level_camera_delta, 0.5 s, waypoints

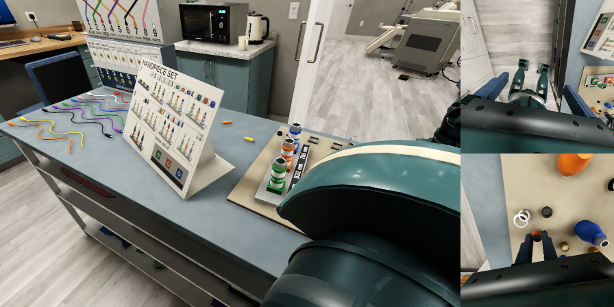R 515 417 409, 0 100 1, -97 0 24, 19. L -241 52 129, 0 100 0, 68 0 73, 110. Base. Head -47 38. Camera 454, 0 62 79, 100 0 0

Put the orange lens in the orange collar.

R417440516500501500494 L500500500 B500500500
